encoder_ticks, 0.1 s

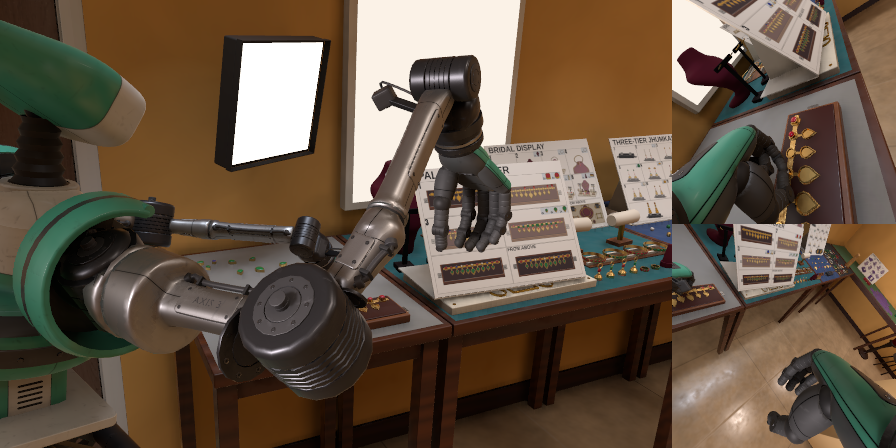R joints 126 85 -78 100 -88 102 -166, 417 -442 338, -19 0 -98, 98 0 -19, 36, tips 15 21 124, 21 72 125, 4 72 125, -12 73 122, -27 75 109. L joints 77 8 -77 71 27 -78 74, 632 -36 29, 7 0 -100, -98 -17 -7, 0, tips 17 -38 104, 20 -50 105, 6 -44 71, -10 -40 63, -21 -39 58. Torso joints 220. Base. Camera -219 -862 600, 67 67 -31, 71 -70 2
3477,3017,1155,3181,1048,3209,163,36,15,21,124,21,72,125,4,72,125,-12,73,122,-27,75,109,2925,2137,1174,2860,2360,1156,2888,0,17,-38,104,20,-50,105,6,-44,71,-10,-40,63,-21,-39,58,220,0,0,2048

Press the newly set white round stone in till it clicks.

3479,3016,1157,3181,1049,3210,164,36,15,20,124,21,73,125,5,72,125,-12,73,122,-27,75,109,2927,2138,1176,2861,2363,1149,2884,0,17,-41,104,19,-48,106,6,-44,72,-10,-40,63,-21,-39,58,220,0,0,2048
